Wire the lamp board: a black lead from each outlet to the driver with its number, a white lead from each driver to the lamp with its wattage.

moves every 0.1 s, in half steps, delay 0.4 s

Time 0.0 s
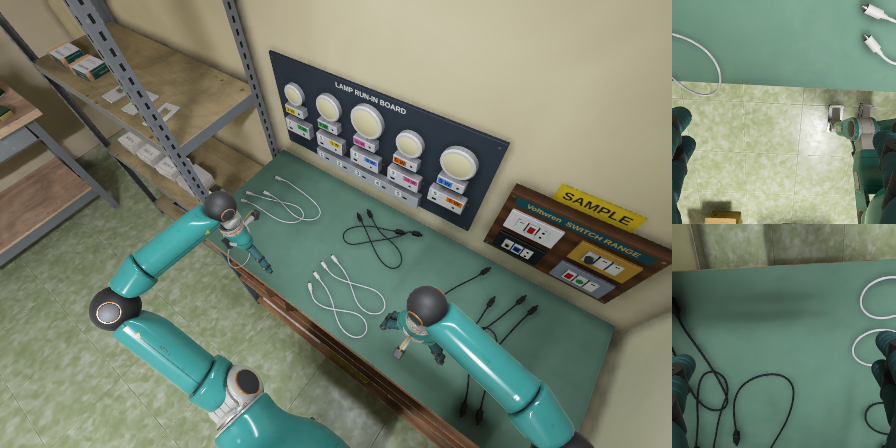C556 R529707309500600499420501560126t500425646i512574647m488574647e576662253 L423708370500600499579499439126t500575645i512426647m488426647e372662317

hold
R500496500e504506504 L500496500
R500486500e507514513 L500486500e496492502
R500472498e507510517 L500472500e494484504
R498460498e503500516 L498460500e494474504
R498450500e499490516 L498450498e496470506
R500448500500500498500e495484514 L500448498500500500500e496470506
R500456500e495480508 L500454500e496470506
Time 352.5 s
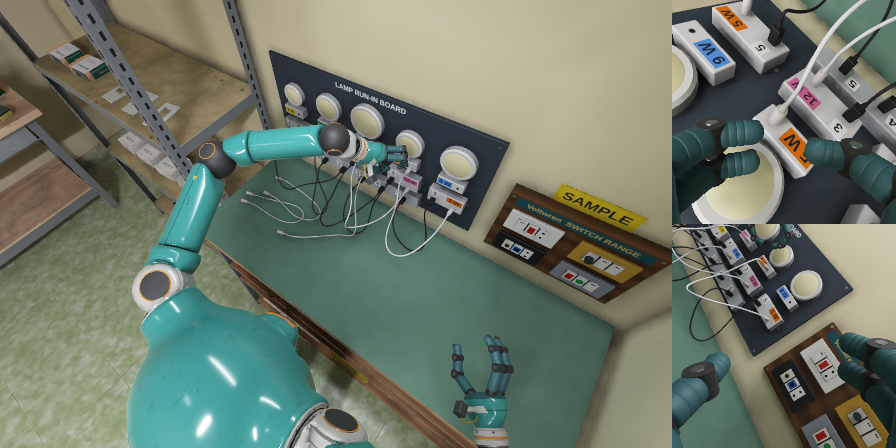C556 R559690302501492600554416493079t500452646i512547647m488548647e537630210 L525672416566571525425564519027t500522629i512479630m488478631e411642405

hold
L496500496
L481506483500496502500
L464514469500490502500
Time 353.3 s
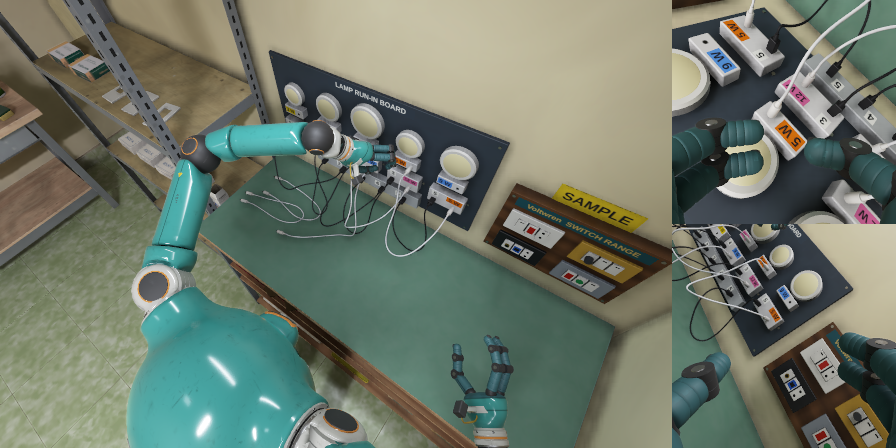C556 R559690302501492600554416493079t500452646i512547647m488548647e537630210 L517669411565571526424563517026t500522630i512479630m488479631e404639405

L424572501501464508500
L423572505501466510500
L425574507501466512500
L425570511501466512500
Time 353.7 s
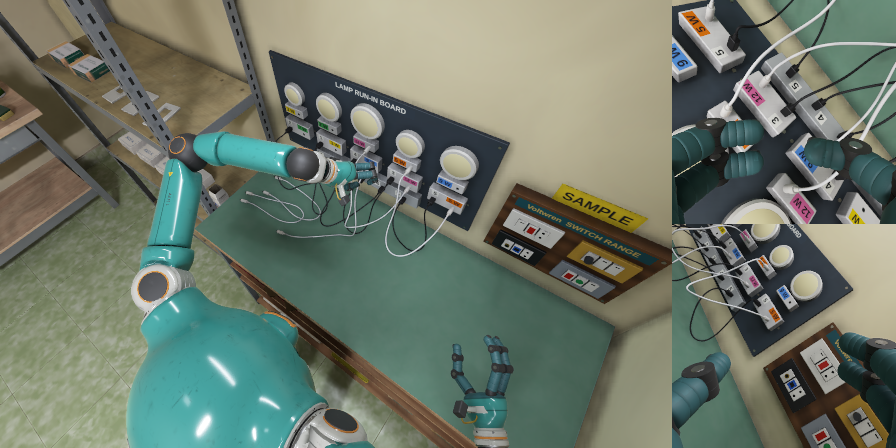C556 R559690302501492600554416493079t500452646i512547647m488548647e537630210 L502680406555573540419559501026t500522630i512479630m488479631e398639406

L423568513501468512500e490516505
L423568513501468514500e494518506
L423568511499468514500e496522506
L423568511499468516500e498524506
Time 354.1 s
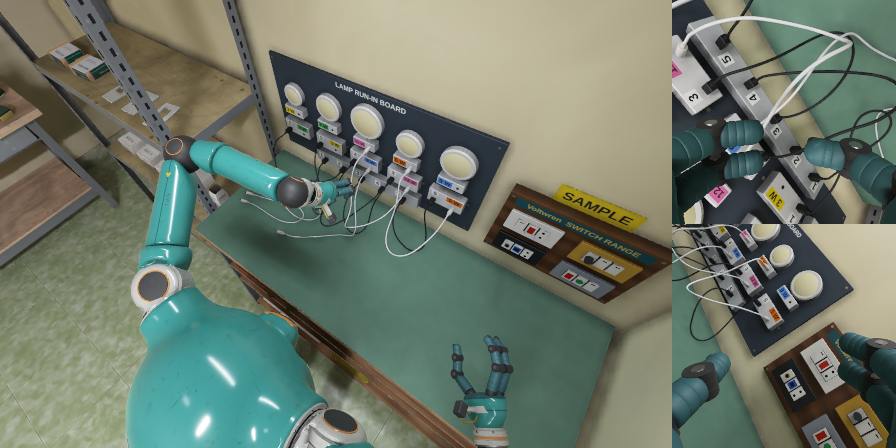C556 R559690302501492600554416493079t500452646i512547647m488548647e538630210 L484695407537576554418554480026t500522630i512479630m488479631e394643407

L421568511499468518500e500526506
L421566511497468518500e496526506
L421566511495468518500
L423564509495468518500
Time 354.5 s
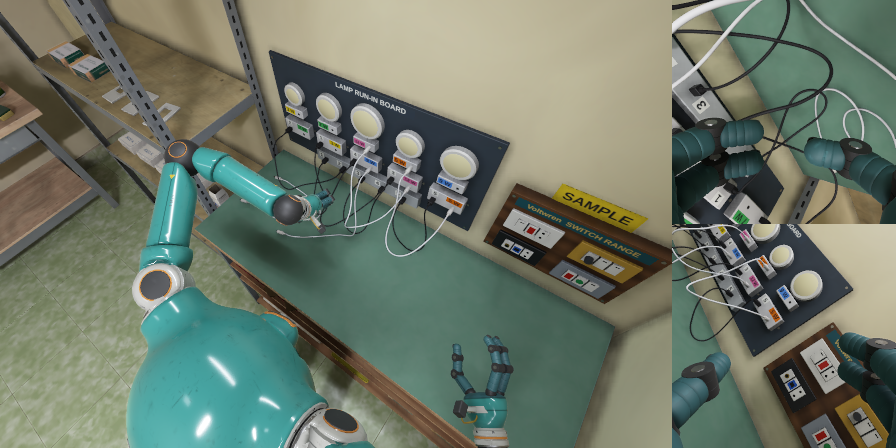C556 R559689302501492600554416493079t500452646i512547647m488548647e537630210 L466711410515578560420546461026t500522630i512479630m488479631e393648408

L429562507495468518500
L437560506493468518500
L454554505493474516500
L472542502493480512500
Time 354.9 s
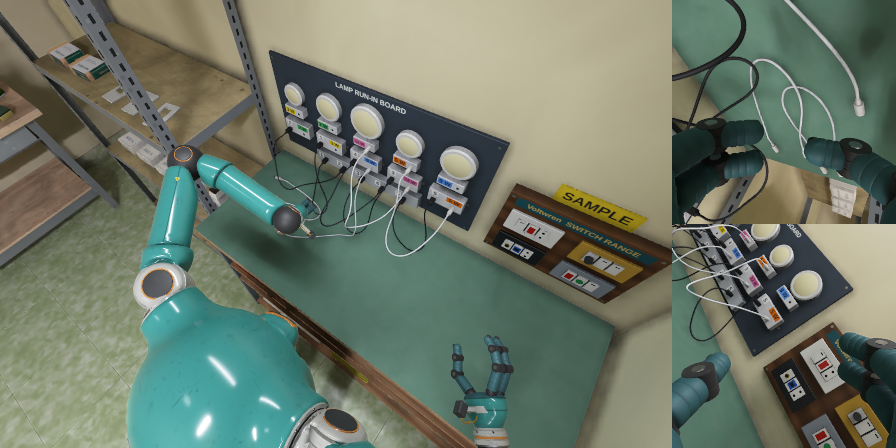C556 R559689302501492600554416493079t500452646i512547647m488548647e537630210 L448725413489580559427534441026t500522630i512479630m488479631e391654410

L486524501
hold
L500500500500500500500
hold
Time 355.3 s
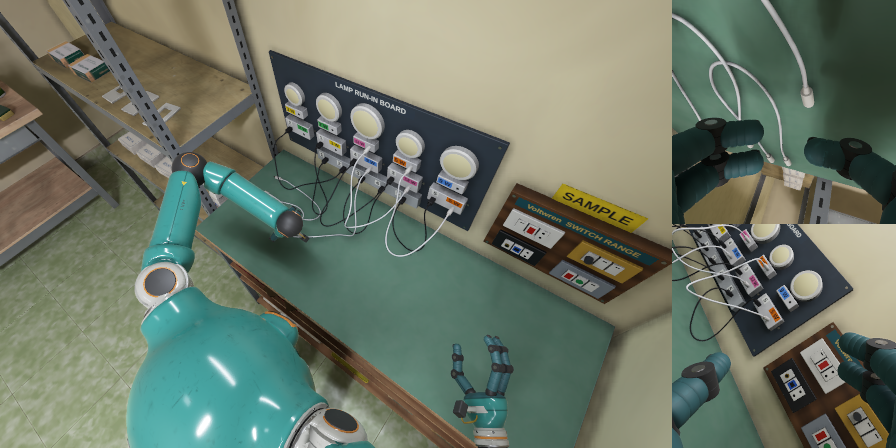C556 R559690302501492600554416493079t500452646i512547647m488548647e537630210 L436738414467580550438522425026t500522630i512479630m488479631e391661411

hold
L496504506494506498500
L489512511488512493500
L483522517487518489500i500501500
L481528521485520489500i500500501
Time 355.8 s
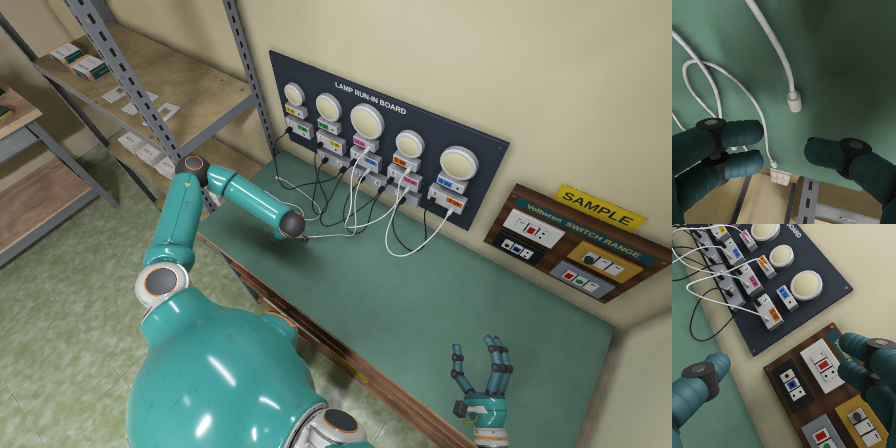C556 R559690302501492600554416493079t500452646i512547647m488548647e537630210 L434740414465580549440520423026t500522630i512479630m488479631e391662411

L485532517485518491500t500498499i500502500m500502499e452496493
L489530511489514491500t500500499i500500501m500501500e466498494
L494526506492508493500t500498499i500502499m500502499
L496522502494506498500t500500501i500501500m500500501
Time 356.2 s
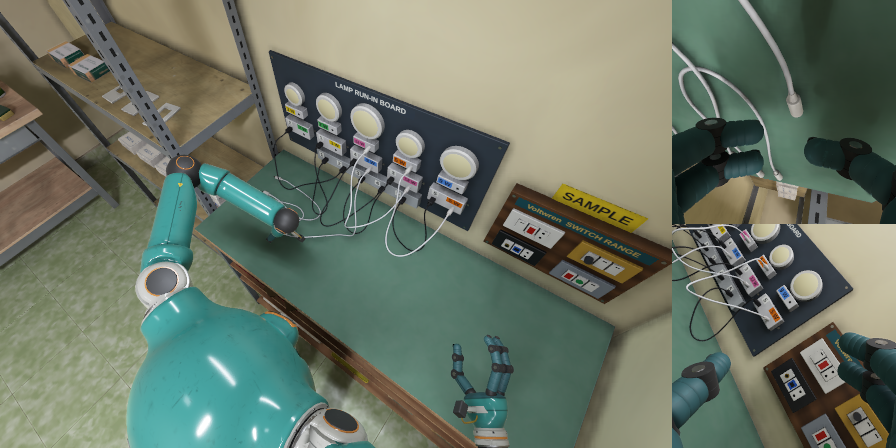C556 R559690302501492600554416493079t500452646i512547647m488548647e537630210 L432743417474586545433518428026t500522630i512479630m488479631e381661410

L500514500t500500501
L500510498
L500506498500500498500i500499500
Lm500500499
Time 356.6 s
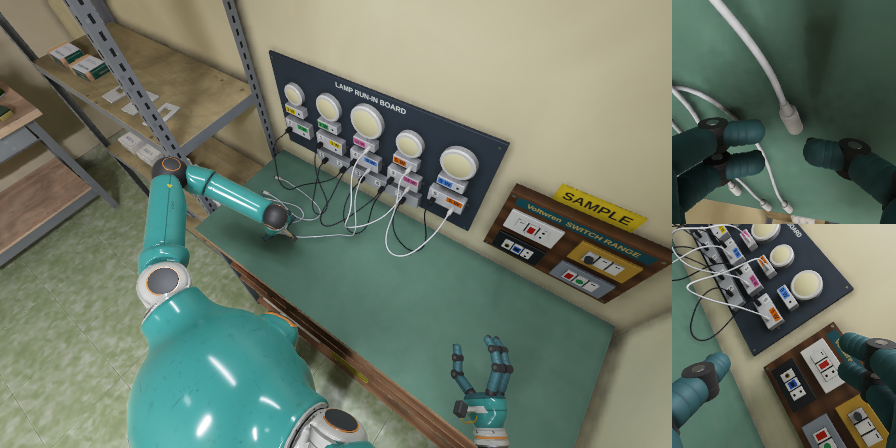C556 R559690302501492600554416493079t500452646i512547647m488548647e537630210 L430750419482590539428515432023t500521629i512480631m488481630e376662409

hold
hold
L502506500
L502510502t500496500i500504500m500504500
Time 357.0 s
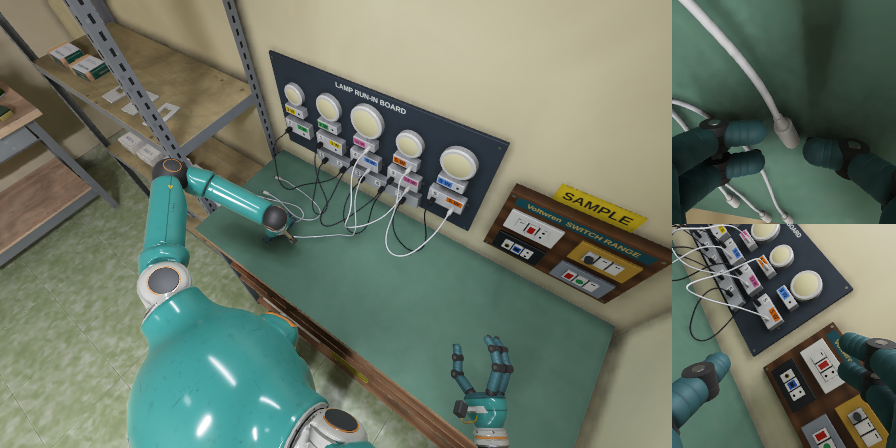C556 R559690302501492600554416493079t500452646i512547647m488548647e537630210 L430752418483591539427515433024t500521630i512481631m488480631e375662409

L500508502t500495500i500505500m500505500
Li500505500
Lt500497500i500505500m500505500
L500500498t500497500i500505500m500505500
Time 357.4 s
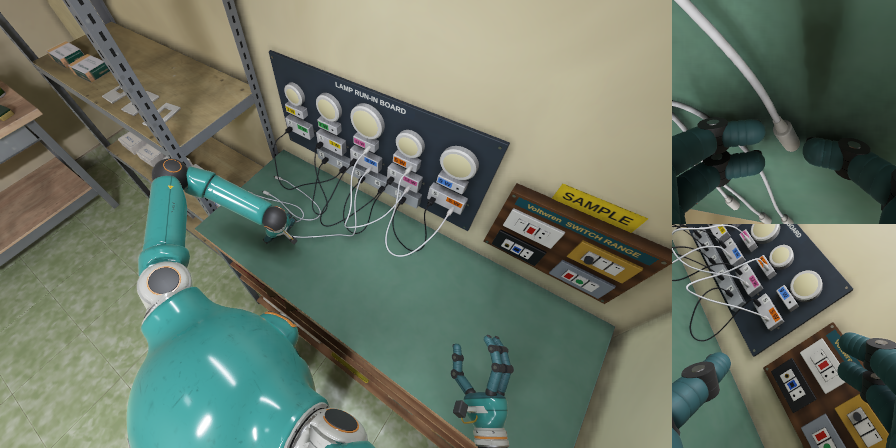C556 R559690302501492600554416493079t500452646i512547647m488548647e537630210 L430753418484591539427516433022t500520630i512481631m488481630e376663409

Lt500497500i500505500m500505500
Lt500499500i500502500m500505500
Lt500502499i500500499m500505500
Lm500505500
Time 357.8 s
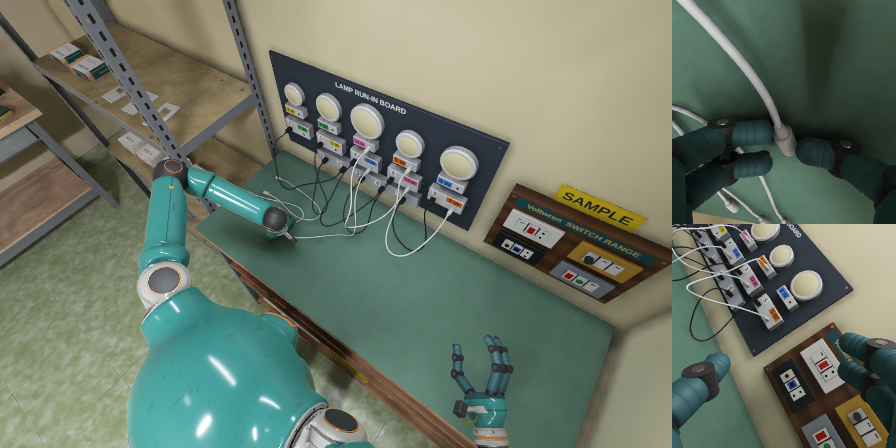C556 R559690302501492600554416493079t500452646i512547647m488548647e537630210 L430753418484591539427516433012t500516630i512487631m488487630e376663409

Lm500505500
Lt500494497i500504498m500502498
Lt500489495i500508497m500504496
Lt500490496i500507498
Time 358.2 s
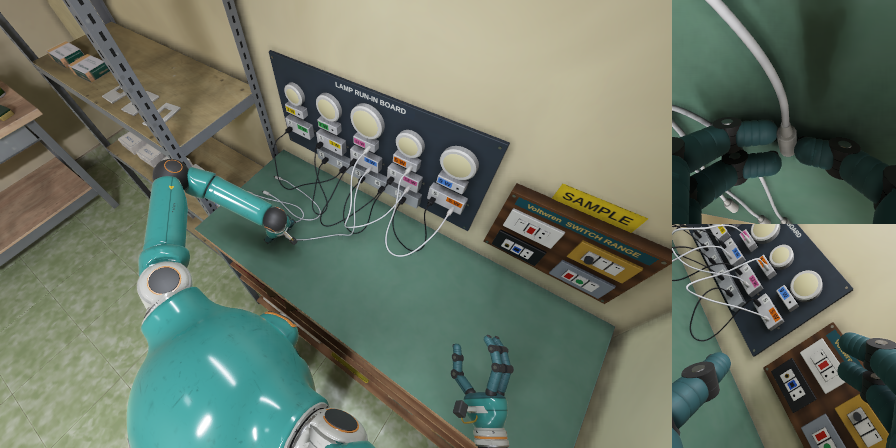C556 R559690302501492600554416493079t500452646i512547647m488548647e537630210 L430753418484591539427516433009t500516630i512488630m488493630e376663409

Li500506498m500505497
Lt500493496i500506497
Li500507497m500502500
Lt500495498i500506498m500500502
